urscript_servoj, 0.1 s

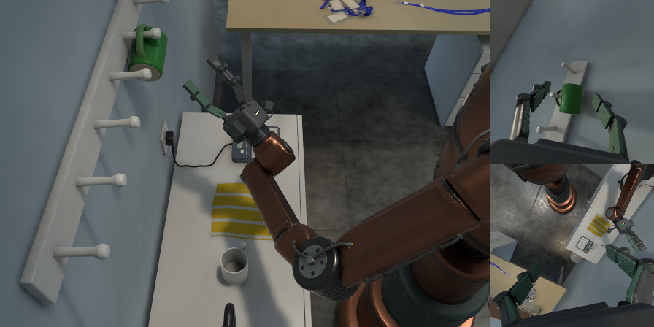R joints 128 34 -78 75 129 -102 73, 508 48 1621, 0 0 -100, 0 100 0, 138. L joints 19 48 -38 83 -95 -61 -145, 668 385 1349, 81 17 57, 48 37 -79, 98. Torso joints 691. Camera 15 833 2076, 44 -39 -81, -68 -73 -2
servoj([2.2368, 0.5908, -1.3651, 1.3037, 2.2515, -1.7846, 1.2692]) # right
rq_move(0) # right
servoj([0.3333, 0.8361, -0.6604, 1.4419, -1.6501, -1.0639, -2.5388]) # left
rq_move(74) # left
set_torso([0.691])

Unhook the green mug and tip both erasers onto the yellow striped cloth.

servoj([0.4013, 0.6502, -0.6356, 1.2354, -1.7053, -1.2559, -2.4974]) # left
